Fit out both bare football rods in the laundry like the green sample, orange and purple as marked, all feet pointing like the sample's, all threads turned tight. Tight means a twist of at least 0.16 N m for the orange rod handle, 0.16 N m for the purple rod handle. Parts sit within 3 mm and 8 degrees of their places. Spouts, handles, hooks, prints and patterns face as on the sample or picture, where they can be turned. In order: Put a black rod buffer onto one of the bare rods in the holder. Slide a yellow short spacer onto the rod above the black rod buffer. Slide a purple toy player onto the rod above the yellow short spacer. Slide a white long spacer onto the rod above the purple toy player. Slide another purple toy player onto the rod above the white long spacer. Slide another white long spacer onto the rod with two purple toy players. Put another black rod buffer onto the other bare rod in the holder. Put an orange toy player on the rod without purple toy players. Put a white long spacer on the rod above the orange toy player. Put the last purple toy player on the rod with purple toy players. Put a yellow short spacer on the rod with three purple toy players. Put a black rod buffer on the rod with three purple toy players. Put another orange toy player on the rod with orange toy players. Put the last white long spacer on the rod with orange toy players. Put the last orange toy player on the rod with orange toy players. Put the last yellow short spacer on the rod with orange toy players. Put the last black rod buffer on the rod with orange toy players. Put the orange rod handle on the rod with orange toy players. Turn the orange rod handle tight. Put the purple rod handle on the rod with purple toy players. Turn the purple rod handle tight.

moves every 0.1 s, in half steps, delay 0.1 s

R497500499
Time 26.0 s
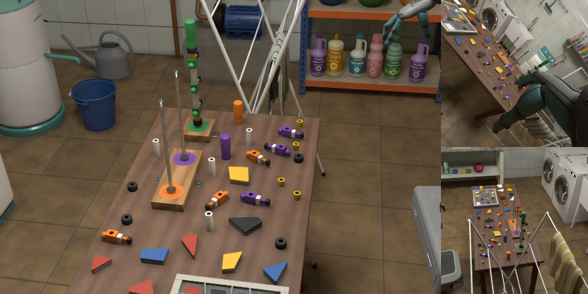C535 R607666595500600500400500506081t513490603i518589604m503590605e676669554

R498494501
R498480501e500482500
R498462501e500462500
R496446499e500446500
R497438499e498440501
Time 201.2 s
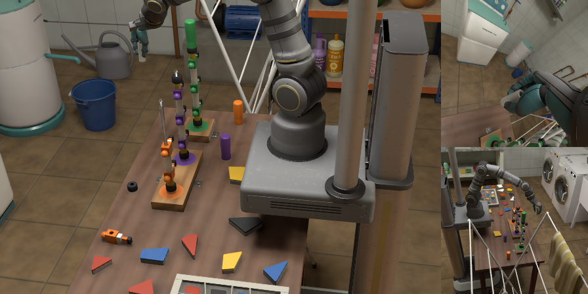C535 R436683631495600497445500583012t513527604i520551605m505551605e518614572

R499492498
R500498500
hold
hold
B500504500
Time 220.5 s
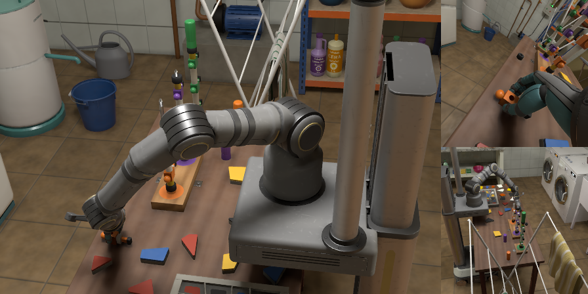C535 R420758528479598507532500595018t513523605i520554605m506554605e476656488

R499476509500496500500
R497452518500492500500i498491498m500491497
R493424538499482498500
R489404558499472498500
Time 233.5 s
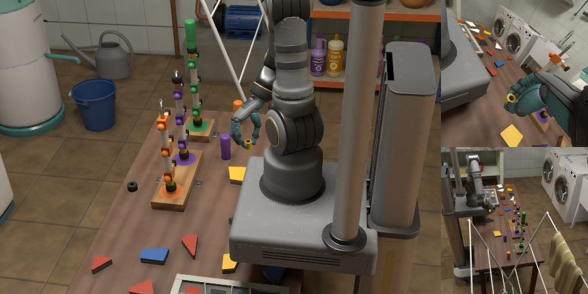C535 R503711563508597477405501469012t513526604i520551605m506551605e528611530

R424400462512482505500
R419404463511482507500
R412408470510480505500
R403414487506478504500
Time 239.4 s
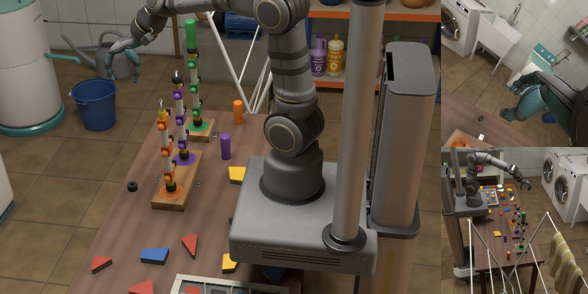C535 R433671572495599488407500538042t513512604i521567605m505567606e523611525

R492502520502546499500
R492506521502546499500
R495514523502546499500
R495520525502546499500
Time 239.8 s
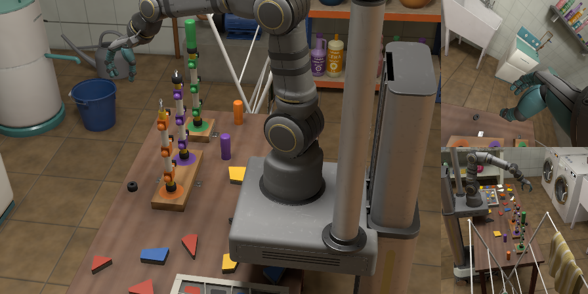C535 R432671575493599491419500559042t513512604i520567605m505567606e523611525

R498528526500546500500
R498534526500546500500
R500540525500548500500
R499546523500548500500
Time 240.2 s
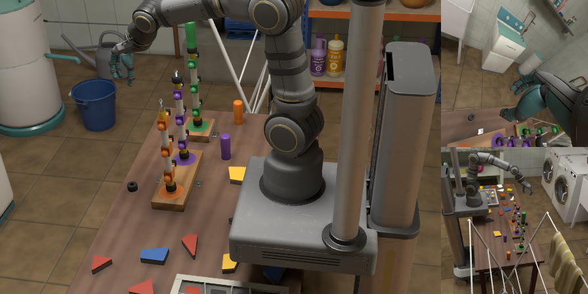C535 R431676580491599493439500579042t513512604i520567605m505567606e520611526

R500554521500548500500
R499562517500546500500
R498568513502546499500
R496572508502546499500
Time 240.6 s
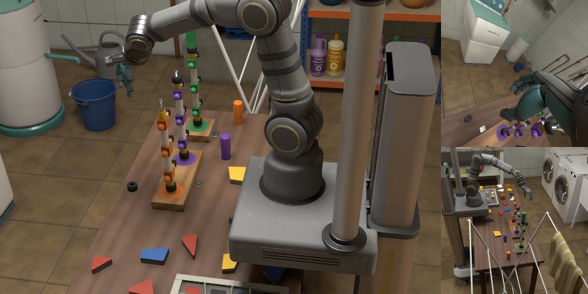C535 R431688583490599496468500595042t513512604i521567605m505567606e513613529

R493578504500548500500
R494582500499548498500
R492586496499548498500
R493588492501546497500
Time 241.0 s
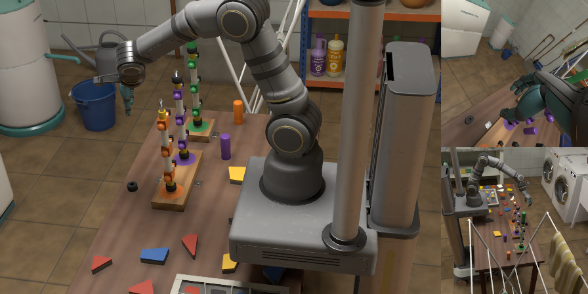C535 R430702584491600499496501600042t513512604i521567605m505567606e501618530

R492592490501546497500
R492594488499546498500e428552511
R491594486499546498500e428558513
R491594486499546498500
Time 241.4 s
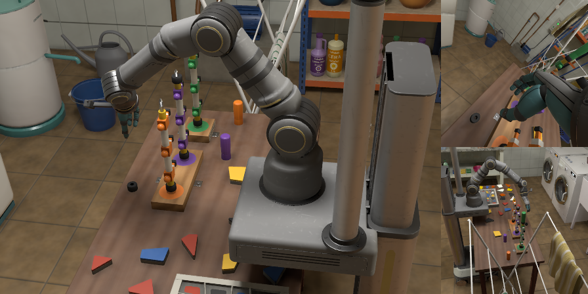C535 R429719582492600502525500597042t513512604i520567605m505567606e488626532

R493592485499546498500
R494592483499546498500
R497590484499546498500
R497590484497546499500
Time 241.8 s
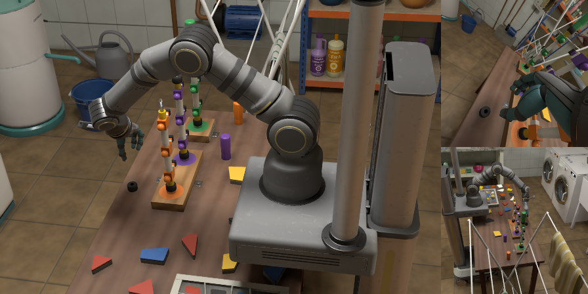C535 R428735579494600503551500586042t513512604i521567605m505567606e477639533

R498584486497544499500
R500576487497540499500
R501560491499532498500
R503542495500524500500
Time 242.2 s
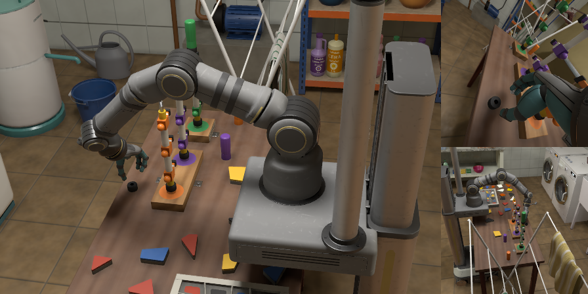C535 R428748577496600503569500572042t513512604i521567605m505567606e471650534

R501522497500514500500
hold
hold
hold
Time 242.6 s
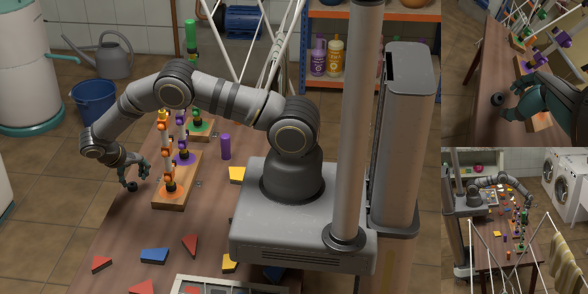C535 R428752576497600504575500566042t513512604i521567605m505567606e469656535

R493516511
R487532519
R490540520
R494532513501498502500
R497518505
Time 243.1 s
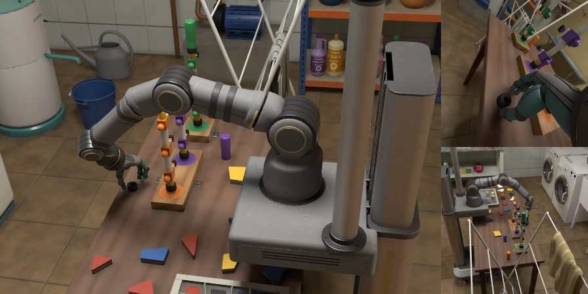C535 R426757578497600504575500566042t513512604i521567605m505567606e468661536

hold
hold
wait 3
R503500501
hold
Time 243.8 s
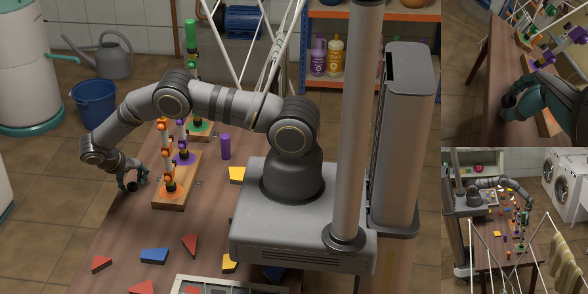C535 R426759579496600504575500567042t513512604i521567605m505567606e468663536

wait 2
Rt500503500i499497500m500497500
R500498500500502500500t500509500i499491500m500491500
Rt500512500i500488500m500487500
Rt500511500i500488500m500488500
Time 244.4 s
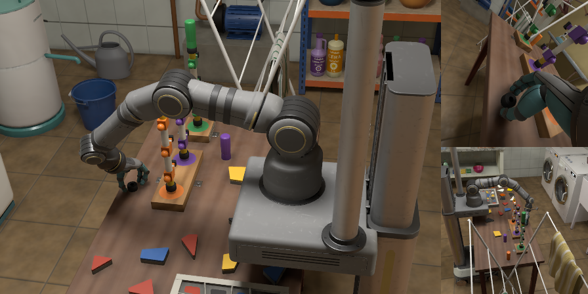C535 R426759579496600504575500566032t513517604i520562606m505562606e468663536

Rt500502500i500498500m500498499
Rt500505499i499498499m500498498
Rt501510497i499497498m500497497
R503496501
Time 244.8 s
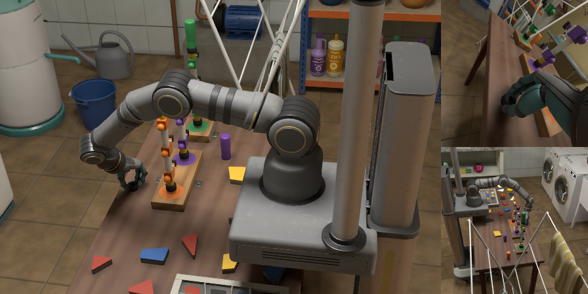C535 R426759579496600504575500566022t513522604i520556605m505556605e468663536

R503476501t501510498i500494499m500495499
R504450501
R508414499499498498500e521430500
R514388498499494498500
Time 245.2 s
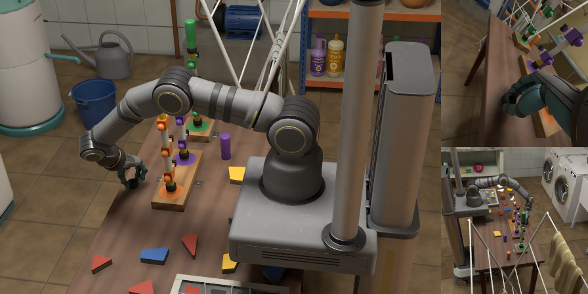C535 R427754579496600504575500566020t513523604i520556605m505555605e469657536

R522372497499492498500
R527368493499492498500
R534368493499492498500
R535370493497490499500
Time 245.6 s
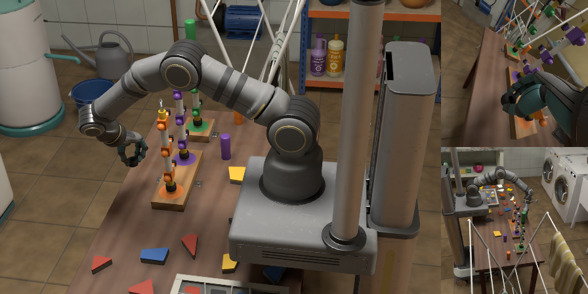C535 R430731578496600504572500569020t513523604i521556605m505555605e477638534

R539372491497488499500
R541372489499488498500
R544374486499488498500
R546376481499488496500
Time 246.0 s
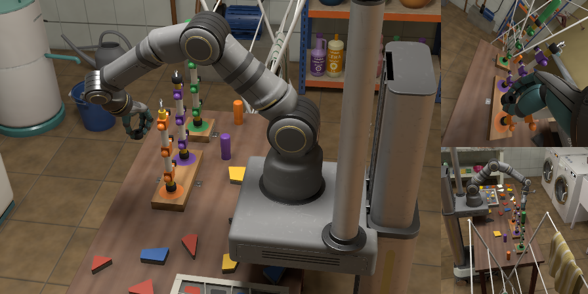C535 R436711577496600503568501574020t513523604i521556605m505555605e487627531

R549378478499488496500
R551380475499488498500
R553386470499488498500
R553398468499488498500
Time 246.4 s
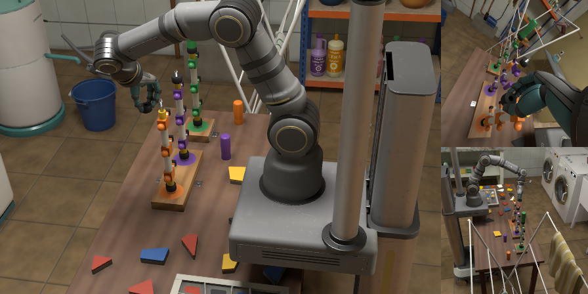C535 R446687572497600502561500579020t513523604i521556605m505555605e507614525

R545420471499488498500
R535444478
R522470489500496500500
R509488495500498500500
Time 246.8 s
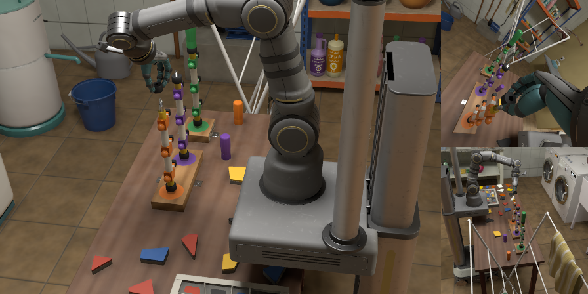C535 R454673567497600502556500583020t513523604i521556605m505555605e518611523

Rt500507498i499496499m500498500
hold
R499500503
R499500503t501507498m500497499
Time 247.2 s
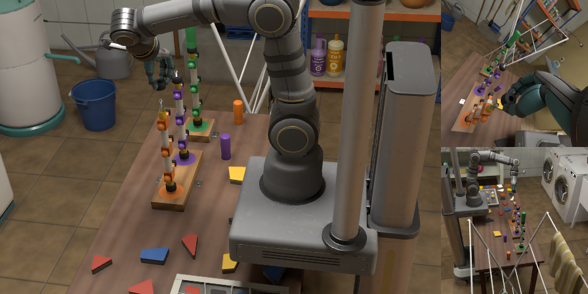C535 R455672567497600502555500583021t512523604i520556605m505555606e519611523

hold
hold
hold
hold
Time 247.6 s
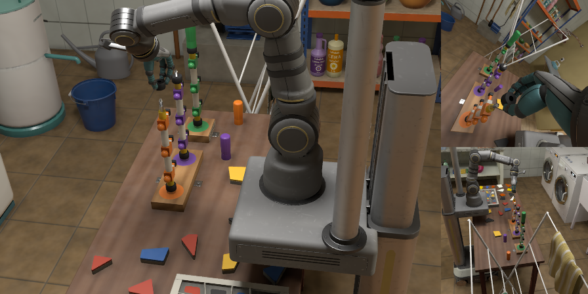C535 R455672567497600502555500583021t513523604i520556605m505555606e519611523

R498500501
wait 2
R498518501
R498534501
R498542501
R498536501501500502500
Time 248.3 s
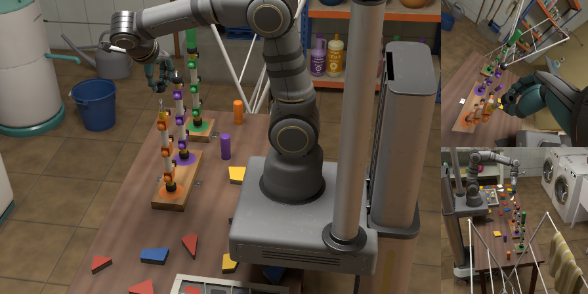C535 R455676567497600502555500583021t513523604i520556605m505555606e517611523

R498530501
R500528500
R500532500
R501536502
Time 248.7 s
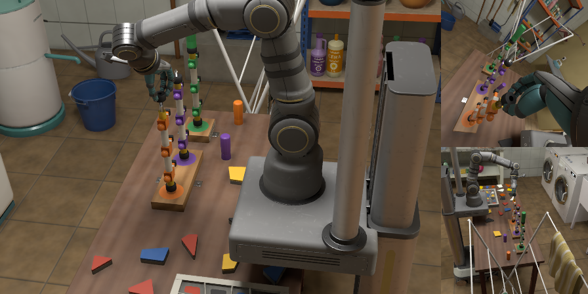C535 R455682566496600502555500583021t513523604i520556605m505555606e516611523

R499536503
R501532502
R500520500
R500510500
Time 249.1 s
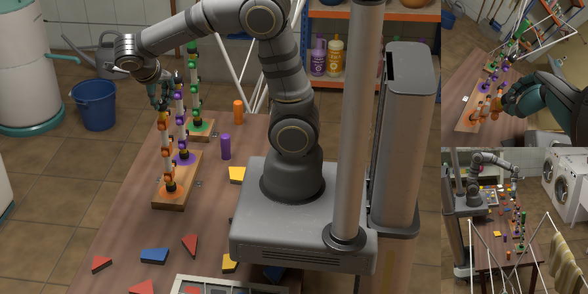C535 R455688567496600502555500583021t513522604i520556605m505555606e514612523

hold
hold
Rt501505499i499497499m500498499
R498502501t500502500i500499500m500499500
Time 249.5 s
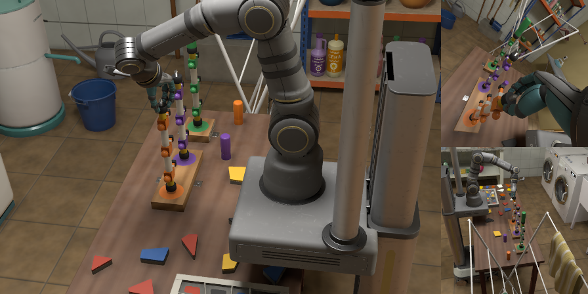C535 R455688566496600502555500583021t513522604i520556605m505555605e514612523

R500502500t500499500i500501500m500501500
R506498498t500499500i500501500m500502500
R514492491t500498500i500502500m500502500
R523486488t500498500i500503500m500503500
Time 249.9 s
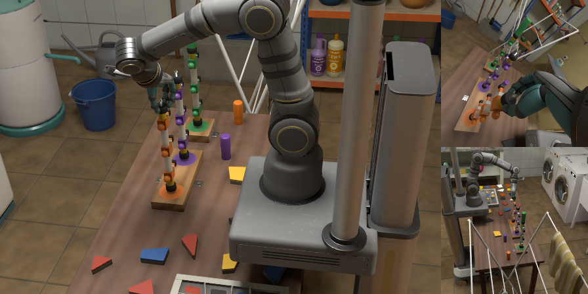C535 R456688566496600502555500583024t513521604i520558606m505557606e515612523

R540488500500496500500t500494500i500506500m500507500
R554498523499492498500t500489500i500511500m500512500
R565518557499486498500t500491500m500510500
R565536584499482498500
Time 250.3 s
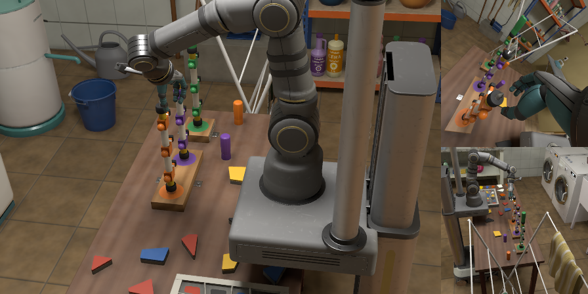C535 R464688569496600502552500586043t513512604i520567606m505567606e523610522

R564548601499480498500
R562554606500478500500
R561556609500476500500
R562556608502476499500
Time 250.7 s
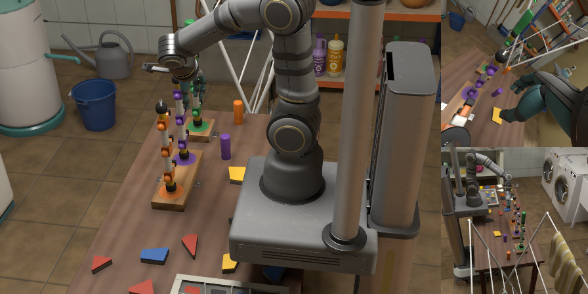C535 R475697587497600501540501592047t513510604i520569606m505569606e525610524

R562556606502474499500
R564556605502474499500
R562558606500474500500
R560560607500476500500
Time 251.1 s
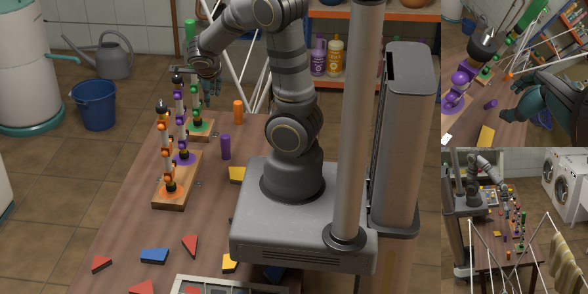C535 R486707606497600500525500597047t513510604i520569606m505569606e520611530

R552562609502478499500
R547562613502480499500
R542564615502484499500
R538564616502486499500
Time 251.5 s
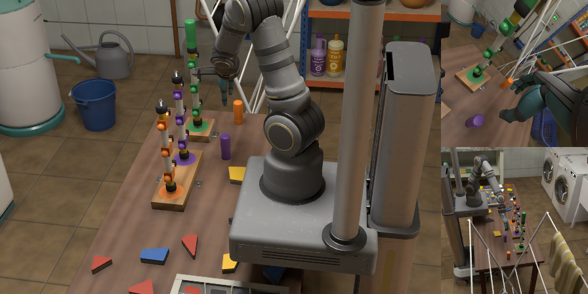C535 R494717622497600500514501599047t513510604i520569606m505569606e512615539

R534566617501490497500
R531564616501492497500
R528562613501494497500
R526558605
